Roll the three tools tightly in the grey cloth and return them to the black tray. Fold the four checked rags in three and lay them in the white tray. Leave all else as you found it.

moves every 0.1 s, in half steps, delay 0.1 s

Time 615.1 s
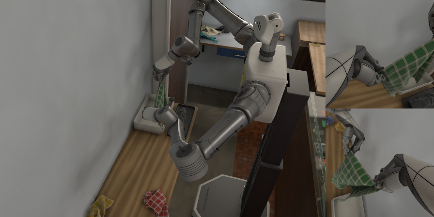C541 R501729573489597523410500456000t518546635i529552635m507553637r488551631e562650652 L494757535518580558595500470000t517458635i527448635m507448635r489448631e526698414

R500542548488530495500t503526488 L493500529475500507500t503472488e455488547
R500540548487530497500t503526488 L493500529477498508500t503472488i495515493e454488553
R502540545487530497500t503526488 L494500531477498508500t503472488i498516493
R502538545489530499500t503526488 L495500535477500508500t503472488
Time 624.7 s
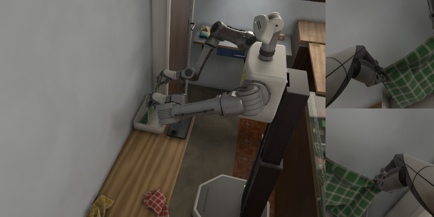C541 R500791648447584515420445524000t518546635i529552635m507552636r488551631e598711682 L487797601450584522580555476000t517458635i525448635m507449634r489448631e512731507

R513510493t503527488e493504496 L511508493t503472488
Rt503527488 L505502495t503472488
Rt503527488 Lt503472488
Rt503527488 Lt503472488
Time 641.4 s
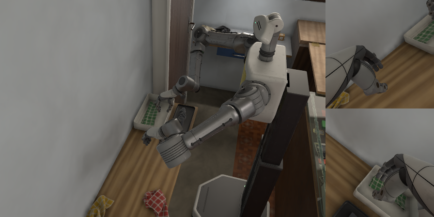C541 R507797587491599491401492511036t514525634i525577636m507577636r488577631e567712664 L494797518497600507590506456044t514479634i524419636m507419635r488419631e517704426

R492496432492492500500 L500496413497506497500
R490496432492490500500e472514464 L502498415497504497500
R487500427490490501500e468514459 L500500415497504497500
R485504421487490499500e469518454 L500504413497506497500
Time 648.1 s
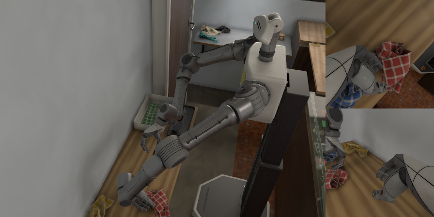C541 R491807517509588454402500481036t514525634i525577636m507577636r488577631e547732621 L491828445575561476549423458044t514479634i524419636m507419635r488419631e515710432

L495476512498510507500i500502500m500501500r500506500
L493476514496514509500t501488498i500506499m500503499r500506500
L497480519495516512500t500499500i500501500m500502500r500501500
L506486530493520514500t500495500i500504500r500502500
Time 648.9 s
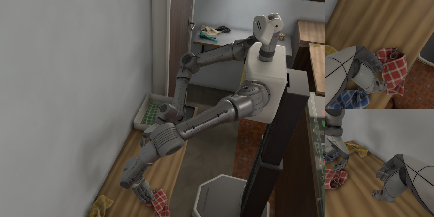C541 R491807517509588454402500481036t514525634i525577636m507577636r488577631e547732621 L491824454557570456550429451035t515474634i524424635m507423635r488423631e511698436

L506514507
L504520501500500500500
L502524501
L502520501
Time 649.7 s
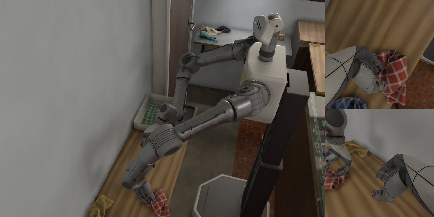C541 R491807517509588454402499481036t514525634i525577636m507577636r488577631e547732621 L492831455555571455550429450035t514475634i524424635m507424635r488423631e510703439

hold
L504502499508498508500t500497500i501502500m500503500r500503500
L505504497517496518500t501495500i500503500m500505500r500504500
L509504496520496522500i500503500r500504500
L507504496520496522500t501496500i500503500m500504500r500504500
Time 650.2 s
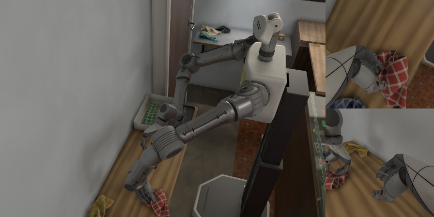C541 R491807517509588454402500481036t514525634i525577636m507577636r488577631e547732621 L492832455550577460555436446030t515472634i525426635m507427635r488425631e512702434

L508504498520496522500t501497500i500503500m500505500r500504500
L506502498521494523500t500497500i500503500r500504500
L506502498521494523500t500497500i500503500m500504500r500504500
L506502498521496523500t501497500i500502501m500504500r500504500
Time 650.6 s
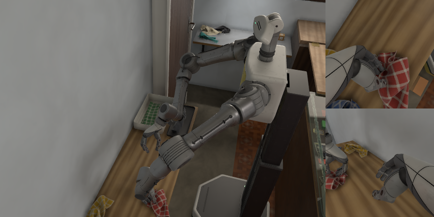C541 R491807517509588454402499481036t514525634i525577636m507577636r488577631e547732621 L492834455538589474565455440020t516468634i525431635m507432635r488431631e520703423

L506502498520496522500t501496500i500502501m500504500r500504500
L504500499515494519500i500503500m500504500r500504500
L502500501509494512500t501496500i500505500m500504500r500504500
L499500504503494503500t501496500m500505500r500504500
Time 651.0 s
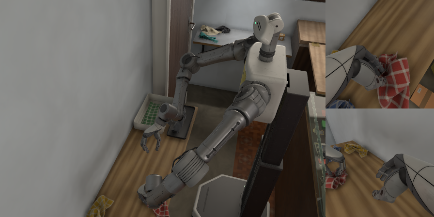C541 R491807517509588454402499481036t514525634i525577636m507577636r488577631e547732622 L492835455524596488573473437012t516464634i525434635m507437635r488436631e532709411

L499500504i500504500m500505500r500504500
L501498504500496500500t501496500i500505500m500505500r500504500
L502498501501494502500t501496500i500504500m500505500r500504500
Lt501496500i500505500m500505500r500504500
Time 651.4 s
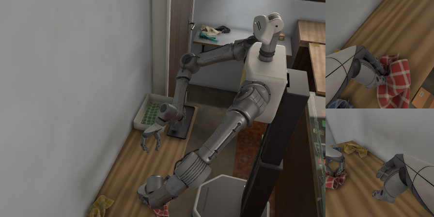C541 R491807518509588454402500481036t514525634i525577636m507577636r488577631e547732622 L491835456524597490576475439003t517460634i525440635m507443635r488441631e533710410

L504498501500498500500t501495500i500505500m500505500r500505500
Lt501495500i500505500r500505500
Lt501493500i500506499r500504500
Lt501492498m499505498
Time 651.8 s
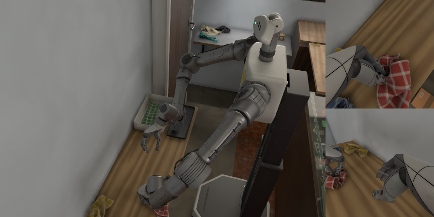C541 R491807517509588454402499481036t514525634i525577636m507577636r488577631e547732621 L491835456523597491577476441000t517459635i525444636m507446637r488446631e533709410

Lt502482494i498509497m499507497
L502492501501500502500t503476490i496512495m499508496
L503484503501498504500t503475489i496513494m499507495
L502476506502496506500t503476490
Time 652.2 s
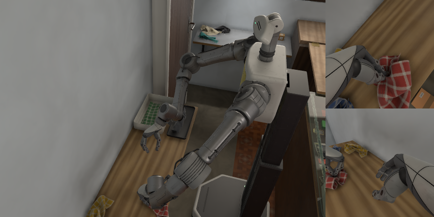C541 R491807517509588454402500481036t514525634i525577636m507577636r488577631e547732621 L491835456523597491577476441000t518454635i525446636m507449636r488449631e533709410

L500468506500496506500t503477490
L500462508500496506500t502478490m500506497
L499458511502496508500t502478490
L499452513503494510500t502478490
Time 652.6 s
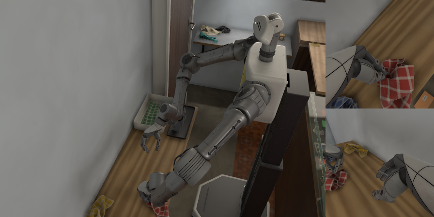C541 R491807517509588454402500481036t514525634i525577636m507577636r488577631e547732621 L491829457519598492580480443000t518452634i527446636m506450635r488449631e532702410

L501444518503492510500t502479490
L498434525503490510500t502479490
Re499500496 L499430529503490510500t502479490e493446506
L501438529501492510500t500502501i498500500m500495501r500496500e502460499
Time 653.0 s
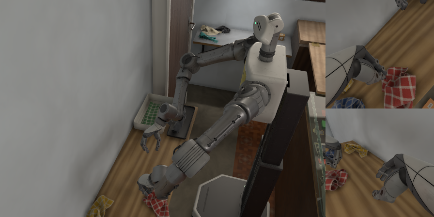C541 R491807517509588454402500481036t514525634i525577636m507577636r488577631e547732621 L489815462511599496585489448000t518452634i527446636m507450635r488449631e530688411

L502450522500492508500i498499500e509476494
L502470514t500501500
Lm499498500
Lt500499499
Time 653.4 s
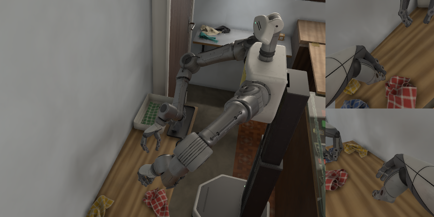C541 R491807517509588454402499481036t514525634i525577636m507577636r488577631e547732621 L489807465506600496588493452000t518454635i526444636m507446635r488445631e531684410

Lt501497499i499502499
L502496501t501496499i499503499m500501500
Lt501495499m501501500
L503500503501504502500t500498499i500501499m501499500r500498500
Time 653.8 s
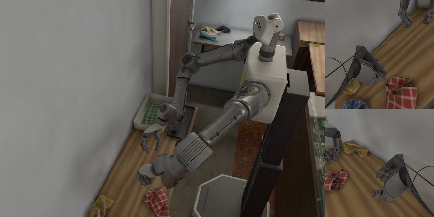C541 R491807517509588454402500481036t514525634i525577636m507577636r488577631e547732621 L489806465506600496588493452000t518454634i525444636m506446635r488445631e531683410

L502508506501512502500t499509500i501490501m501490501r500489501
L500516508501520502500t497520500i501485500m500481501r500482501
L501520512502526501500t496522500i500479500m500479500r500480500
L503524512502530501500i499486499m500486499
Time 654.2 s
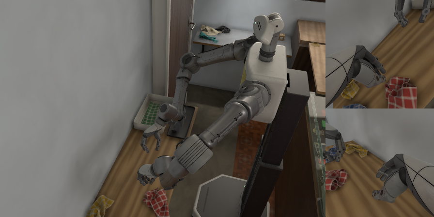C541 R491807517509588454402499481036t514525634i525577636m507577636r488577631e547732621 L489809466505600496583494445011t516463634i526436636m507436636r488434632e532687409

L503528510501530502500
L501530510501530502500
L501530510502528501500m500499500
L503532510502526501500
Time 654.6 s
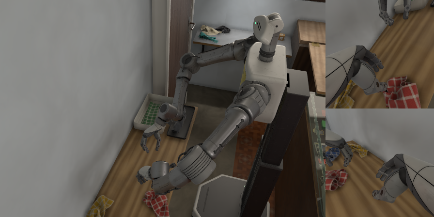C541 R491807517509588454402499481036t514525634i525577636m507577636r488577631e547732622 L488815469503600496568495427039t514477634i525422635m507422635r488421631e536698406

L502532508502522501500
L500532508502518501500
L502530506501512502500
L503532505501506502500
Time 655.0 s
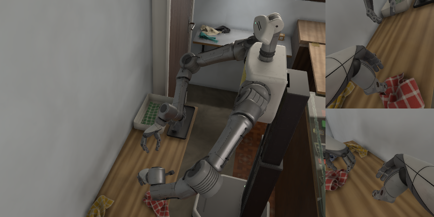C541 R491807517509588454402499481036t514525634i525577636m507577636r488577631e547732622 L488823470502600497555496416040t514478634i525422635m507421635r488421631e543714403

L503534505500502500500
L501534502
L501534502
L503530503
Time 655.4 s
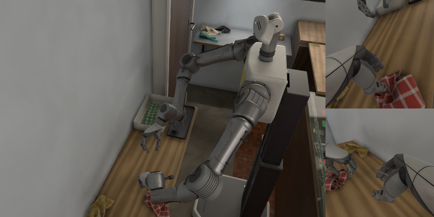C541 R491807517509588454402499481036t514525634i525577636m507577636r488577631e547732621 L488831470502600497552496415040t514478634i525422635m507421635r488421631e545722405

L504524501
L502514501
L502504501
hold
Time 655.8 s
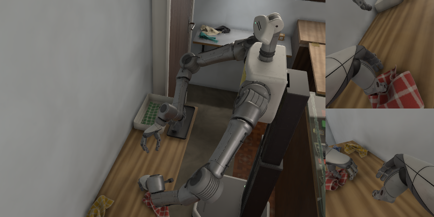C541 R491807517509588454402500481036t514525634i525577636m507577636r488577631e547732621 L488837470502600497552496415040t514478634i525422635m507421635r488421631e546728407

Lt500499500
hold
L502498499501500502500t501496500i500503500m500503500r500504500
L504498499502500501500t501495500i500505500m500505500r500505500
L506500498502500501500r500505500
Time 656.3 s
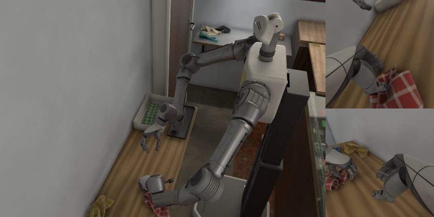C541 R491807517509588454402500481036t514525634i525577636m507577636r488577631e547732621 L488837470502600497552497415036t514476634i525423635m507423635r488423631e546728407

L503500497t501496500i500505500m500505500r500505500
L503500497t501496500i500505500m500505500r500505500
L503500497t501496500i500505500m500505500r500505500
L503500497t501496500i500505500m500505500r500505500
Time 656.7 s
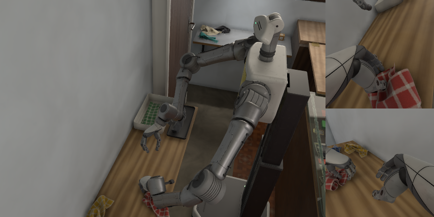C541 R491807517509588454402499481036t514525634i525577636m507577636r488577631e547732621 L489837469501600498552498415025t515471634i525430635m507430635r488430631e548729406

L503500497t501496500i500505500m500505500r500505500
L504500499t501496500i500505500m500505500r500506500
L504500499t501496500i500505500m500505500r500506500
L503500497t501496500i500505500m500505500r500506500
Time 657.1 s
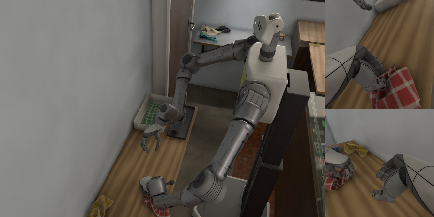C541 R491807517509588454402499481036t514525634i525577636m507577636r488577631e547732621 L489837468501600498552498415015t516467634i525436635m507436635r488437632e549729406

L505500497t501496500i500505500m500505500r500506500
Lt501496500i500506500m500505500r500506500
L504500499t501496500i500506500m500505500r500506500
L504500499t501495500i499506499m500505500r500505500
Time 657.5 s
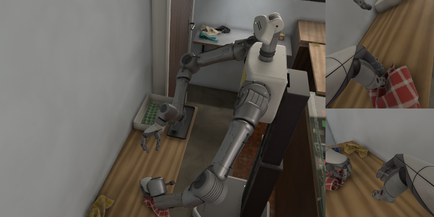C541 R491807517509588454402499481036t514525634i525577636m507577636r488577631e547732621 L490837468501600498552498415005t516463634i525443636m507442635r488444632e549729405

L504500499t501495500i499506499m500506500
Lt501494500
Lt500497499i500501500m499503498
Lt501487496i498506498m499506497
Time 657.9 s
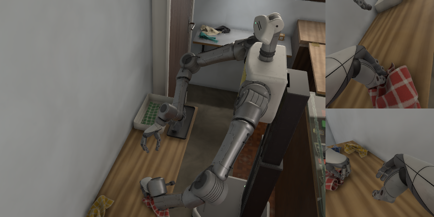C541 R491807517509588454402499481036t514525634i525577636m507577636r488577631e547732621 L490836467501600498552498415000t516462635i525447635m507445637r488448632e550729405

Lt502478492i497511495m499509495
Lt503474490i496514494m499510495
Lt503474490
Lt503475490
L502496501t503475490
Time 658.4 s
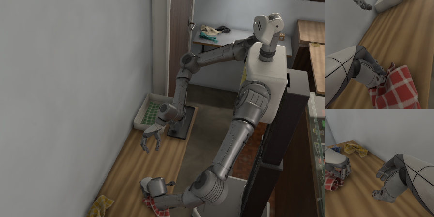C541 R491807517509588454402499481036t514525634i525577636m507577636r488577631e547732621 L490837467501600498552498415000t517460635i523445636m506446636r488448632e550729405

L501492504t503475490i499516493
L499486504t503475490
L499478504t503475490
L498470507t503476490
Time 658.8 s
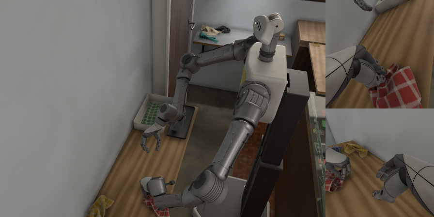C541 R491807517509588454402500481036t514525634i525577636m507577636r488577631e547732621 L489835468501600498552498415000t517459634i525446636m506447635r488448632e549728405

L496464509t503476490i496514494
L497456511t503476490
L497454511t503476490
L498460509t503476490
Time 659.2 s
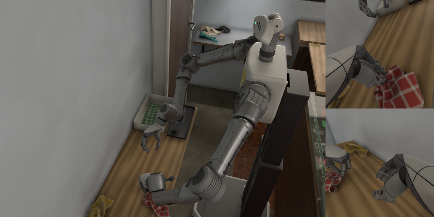C541 R491807517509588454402500481036t514525634i525577636m507577636r488577631e547732621 L488828469501600498552498415000t517458634i527447635m506447635r488448632e546721403

L500470506t503477490
Lt503477491
L503494503t503477491
Lt503477491
